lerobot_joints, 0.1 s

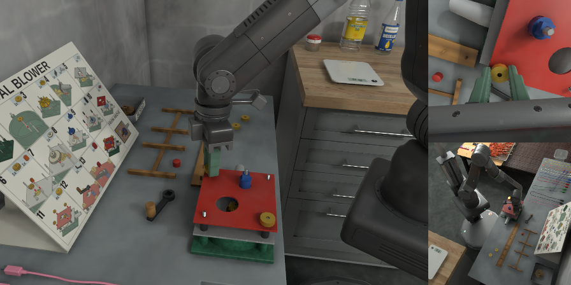R joints -39 35 99 0 46 168, 438 223 104, 0 0 -100, -78 62 0, 24. Torso joints 472. Base. Camera 145 662 514, 46 -70 -55, -82 -57 3
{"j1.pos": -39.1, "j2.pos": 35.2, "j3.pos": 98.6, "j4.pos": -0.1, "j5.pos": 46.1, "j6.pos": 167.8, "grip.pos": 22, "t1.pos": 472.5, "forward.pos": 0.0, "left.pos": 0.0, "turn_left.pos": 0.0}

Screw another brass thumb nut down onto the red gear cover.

{"j1.pos": -39.1, "j2.pos": 35.4, "j3.pos": 98.6, "j4.pos": 0.0, "j5.pos": 46.0, "j6.pos": 167.8, "grip.pos": 32, "t1.pos": 472.3, "forward.pos": -0.1, "left.pos": -0.1, "turn_left.pos": 0.0}
